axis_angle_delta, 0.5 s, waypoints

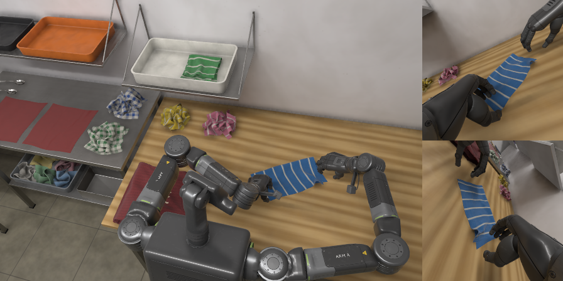R 544 -367 70, 23 5 -97, 27 95 12, 39, tips 15 20 124, 21 74 126, 4 74 125, -13 74 122, -28 76 110. L 407 -154 67, 11 -25 -96, -99 -7 -10, 38, tips 15 -20 124, 21 -74 125, 4 -74 126, -13 -74 122, -28 -76 109. Base. Camera -301 -256 1293, 58 25 -78, 27 -96 -10

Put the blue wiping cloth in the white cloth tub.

right position: 0.1 1.4 1.5; rotation: 0.14 0.22 -0.96 26.3; gripper: 4.5; thumb: 0.1 -0.3 0.0; index: 0.0 0.3 0.0; middle: 0.0 0.4 0.0; ring: 0.0 0.4 0.0; little: 0.0 0.4 0.0
left position: 2.1 1.1 1.8; rotation: -0.05 0.02 -1.00 12.9; gripper: 4.4; thumb: 0.0 0.5 0.0; index: 0.0 -0.4 0.0; middle: 0.0 -0.4 0.0; ring: 0.0 -0.4 0.0; little: 0.0 -0.4 0.0
base: 0.0 0.0 0.0
